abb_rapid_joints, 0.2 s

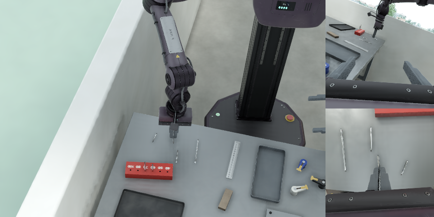R joints 98 60 -119 85 -67 3 -68, 503 -406 40, 4 -4 -100, 6 -100 4, 3. L joints 47 63 -82 100 -11 48 -120, 438 79 111, 3 -99 -11, -97 -6 25, 110. Torso joints 729. Camera 1531 -391 1437, -63 -3 -77, -6 100 1
T_ROB_R: MoveAbsJ [98.4,60.1,-119.0,85.3,-67.3,2.7,-68.0], vmax, fine, tool0;
T_ROB_R: g_MoveTo 2.7;
T_ROB_L: MoveAbsJ [47.4,63.2,-81.6,99.9,-11.4,47.7,-119.6], vmax, fine, tool0;
T_ROB_L: g_MoveTo 110.0;
Set_torso [729.3];

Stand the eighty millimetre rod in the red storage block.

T_ROB_R: MoveAbsJ [99.4,67.0,-118.1,90.9,-60.8,-4.2,-68.5], vmax, fine, tool0;
T_ROB_R: g_MoveTo 0.0;
